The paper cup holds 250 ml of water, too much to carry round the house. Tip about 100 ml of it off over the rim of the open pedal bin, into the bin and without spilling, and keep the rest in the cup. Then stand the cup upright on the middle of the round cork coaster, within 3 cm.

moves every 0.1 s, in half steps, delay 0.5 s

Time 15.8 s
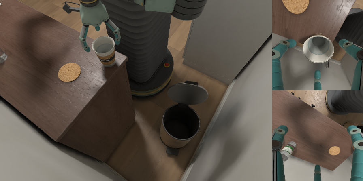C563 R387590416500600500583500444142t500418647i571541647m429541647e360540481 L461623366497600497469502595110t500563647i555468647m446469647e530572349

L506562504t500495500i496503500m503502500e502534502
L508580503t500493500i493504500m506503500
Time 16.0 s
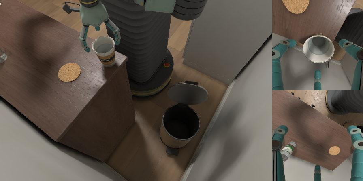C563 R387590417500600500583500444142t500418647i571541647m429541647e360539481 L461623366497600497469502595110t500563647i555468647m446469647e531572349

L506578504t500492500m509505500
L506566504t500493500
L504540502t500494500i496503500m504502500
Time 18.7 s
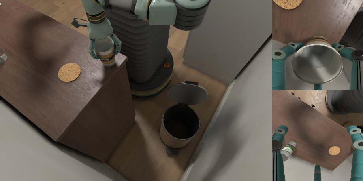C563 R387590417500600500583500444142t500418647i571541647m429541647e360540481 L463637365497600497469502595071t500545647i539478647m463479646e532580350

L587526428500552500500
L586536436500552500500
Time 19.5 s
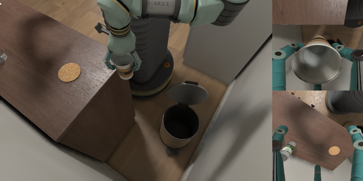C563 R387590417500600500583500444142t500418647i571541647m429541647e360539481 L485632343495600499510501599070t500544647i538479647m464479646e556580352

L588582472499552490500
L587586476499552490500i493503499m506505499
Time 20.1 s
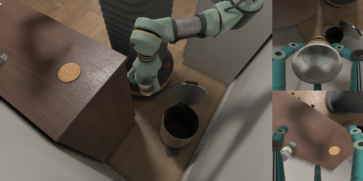C563 R387589417500600500583500444142t500418647i571541647m429541647e360540481 L505649332499600500549500587070t500544647i538479647m464479646e570590359

L588604494503550486500
L588606498503550484500
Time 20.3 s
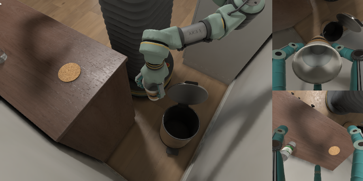C563 R387589416500600500583500444142t500418647i571541647m429541647e360540481 L512656330502600500561499579070t500544647i538479647m464480646e574593361

L588610502505550482500
L589612506505550482500
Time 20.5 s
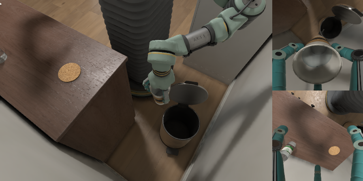C563 R387589417500600500583500444142t500418647i571541647m429541647e360540481 L519664329505600500572496570070t500544647i537478647m463480647e576596364

L589614508505550482500
L589616512507550481500
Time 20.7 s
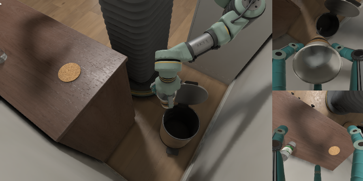C563 R387589416500600500583500444142t500418647i571541647m429541647e360540481 L528674328510600499582492557070t500544647i537478647m463480647e579600367

L589618514507548479500
L587618518509546479500
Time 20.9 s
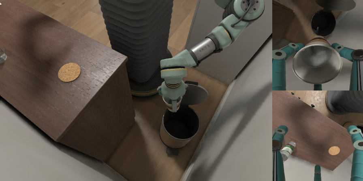C563 R387589416500600500583500444142t500418647i571541647m429541647e360540481 L534681327513599499587489548070t500544647i537478647m463480647e580601368

L588618520509546479500
L586616520509544479500i495505499m507504499
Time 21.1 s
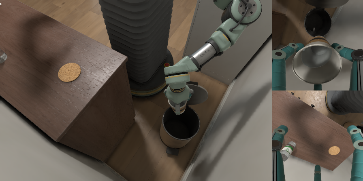C563 R387589416500600500583500444142t500418647i571541647m429541647e360540481 L541690327518598499592484535070t500544647i537478647m463480647e580604370

L582610520509542479500
L573598519509538481500t500492499i491505498m510505498
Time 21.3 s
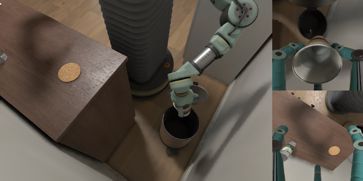C563 R387589416500600500583500444142t500418647i571541647m429541647e360540481 L548700328523597498595478522070t500544647i537478647m463480647e580608371

L557570510509530483500
L540540503505522488500
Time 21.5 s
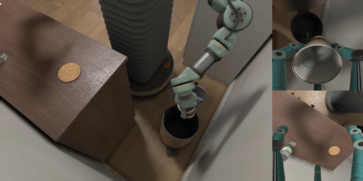C563 R387589416500600500583500444142t500418647i571541647m429541647e360540481 L557712329529596497596471507070t500544647i537478647m464480647e578615374

L522514498
L510500499500506496500
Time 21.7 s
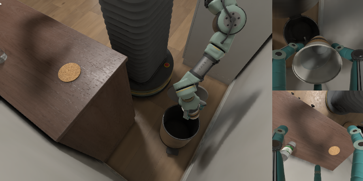C563 R387589416500600500583500444142t500418647i571541647m429541647e360540481 L562719331532595496595467497070t500544647i537479647m464480647e577617375

hold
hold
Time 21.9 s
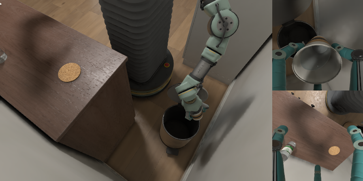C563 R387589416500600500583500444142t500418647i571541647m429541647e360540481 L568727332537593495592463487069t500543647i537479647m464479647e574622377

hold
L500494500500500500500
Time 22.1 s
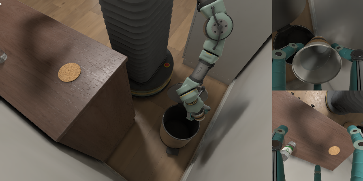C563 R387589416500600500583500444142t500418647i571541647m429541647e360540481 L571731332540592495590460480069t500543647i537478647m464479647e571625378

hold
hold
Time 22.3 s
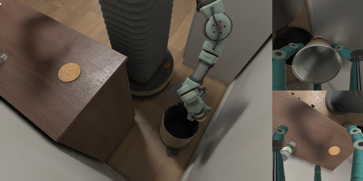C563 R387589416500600500583500444142t500418647i571541647m429541647e360540481 L572731332540591494589459479068t500543647i537478647m464479647e571626378

hold
hold
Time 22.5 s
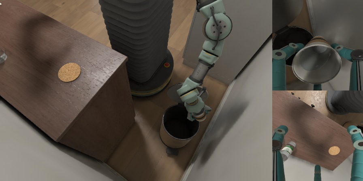C563 R387589416500600500583500444142t500418647i571541647m429541647e360540481 L572731332541591494589459479068t500543647i537478647m464479647e571626378

hold
hold
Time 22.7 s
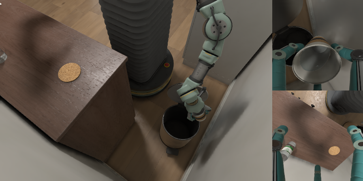C563 R387589416500600500583500444142t500418647i571541647m429541647e360540481 L572731332541591494589459479068t500543647i537478646m464479647e571626378

hold
hold
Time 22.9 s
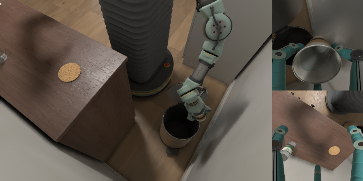C563 R387589416500600500583500444142t500418647i571541647m429541647e360540481 L572731331540591494589459479068t500543647i537478646m464479647e570626378

hold
R500502504 L498500502
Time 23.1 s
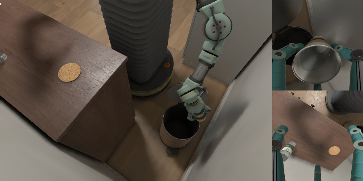C563 R387589416500600500583500444142t500418647i571541647m429541647e360540481 L572731331540591494589459479068t500542647i537478646m464479647e570626378

R500514504e500520496 L498512502e494518500
R500532504e500536496 L498528502e494536500
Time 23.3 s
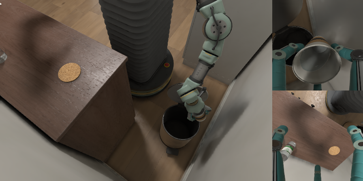C563 R387589416500600500583500444142t500418647i571541647m429541647e360540481 L572731331540591494589459479068t500542647i537478646m464479647e570626378

R498552504e500554496 L498548502e492554501
R498566504e498566496 L500562502e486566501
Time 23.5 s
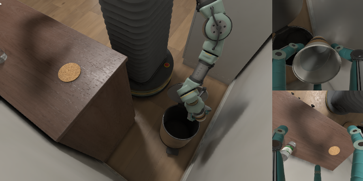C563 R387589416500600500583500444142t500418647i571541647m429541647e360540481 L572731331540591494589459479068t500542647i537478646m464479647e570626378

R498564502e498564496 L500560502e488564499
R500558502e500560496 L500556502e492560499
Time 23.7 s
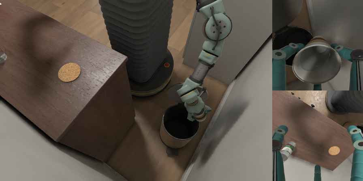C563 R387590416500600500583500444142t500418647i571541647m429541647e360540481 L572732331540591494589459479068t500542647i537478646m465479647e570626378

R500554504e500556496 L500550502e496558498
R500550504e502556498 L500548502e498556498
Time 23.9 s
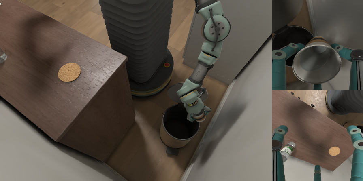C563 R387593417500600500583500444142t500418647i571541647m429541647e360542481 L572734331540591494589459479068t500542647i537478646m465479647e570628378

R500554504e500558498 L500550502e496558498
R500552504e502556496 L500550502e498556498
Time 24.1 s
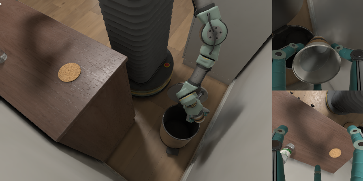C563 R387598417500600500583500444142t500418647i571541647m429541647e360546481 L572740331540591494589459479068t500542647i537478646m465479647e569633378

R500552504e502556496 L500548502e500556498
R500542504e504550498 L498538502e508548497
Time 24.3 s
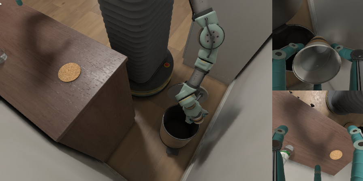C563 R387603416500600500583500444142t500418647i571541647m429541647e360552481 L572745332540591494589459479068t500542647i537478646m465479647e569638378

R500526502e504536498 L500524502e508534497
Lt500492498i491506498
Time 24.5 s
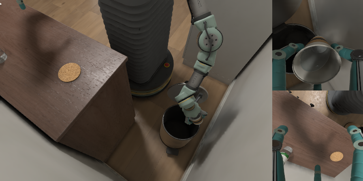C563 R387607417500600500583500444142t500418647i571541647m429541647e360556481 L572749332540591494589459479068t500542647i537478646m465479647e569642379

hold
hold
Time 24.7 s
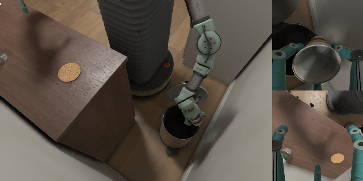C563 R387612417500600500583500444142t500418647i571541647m429541647e360560481 L572754332540591494589459479068t500542647i537478646m465479647e569647378

R498500504
L498496502
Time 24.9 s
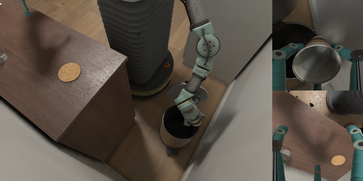C563 R387615417500600500583500444142t500418647i571541647m429541647e360565481 L572757332540591494589459479068t500542647i537478646m465479647e569651378

hold
hold
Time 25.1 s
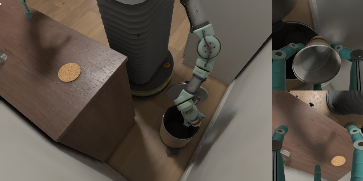C563 R387616416500600500583500444142t500418647i571541647m429541647e360567481 L572758332540591494589459479068t500542646i537478646m465479647e570653378

hold
hold
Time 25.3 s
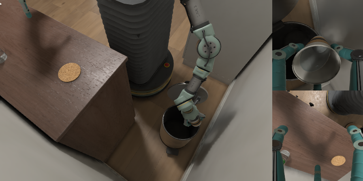C563 R387616416500600500583500444142t500418647i571541647m429541647e360567481 L573758332540591494589459479067t500542646i537478646m465479647e570653378

hold
hold
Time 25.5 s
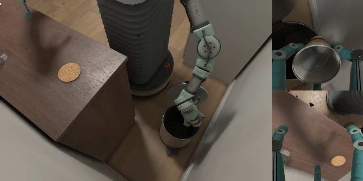C563 R387616416500600500583500444142t500418647i571541647m429541647e360567481 L573758332540591494589459479067t500542646i537478646m465479647e570653378

hold
hold
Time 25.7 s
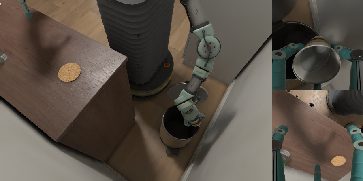C563 R387616417500600500583500444142t500418647i571541647m429541647e360567481 L572758332540591494589459479067t500542646i536478646m465479647e570653378

hold
L498492502500500494500
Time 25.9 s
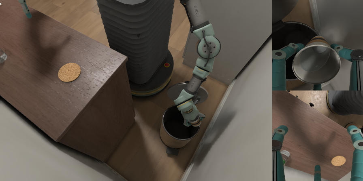C563 R387616417500600500583500444142t500418647i571541647m429541647e360567481 L572758332540591494589459479067t500542646i536478646m465479647e570653378

L496490500497502486500
L496484500494502476500
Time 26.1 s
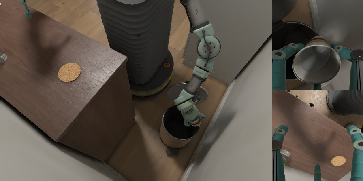C563 R387616417500600500583500444142t500418647i571541647m429541647e360567481 L572758332540591494589459479067t500542646i536478646m465479647e570653378

L496482500492502467500
L496478502489500463500
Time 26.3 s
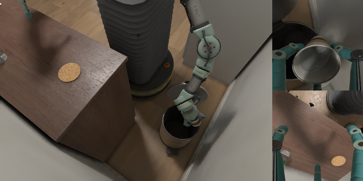C563 R387616417500600500583500444142t500418647i571541647m429541647e360567481 L572758332540591494589459479067t500542646i536478646m465479647e570653378

L496478502489500463500
L496478502490500467500
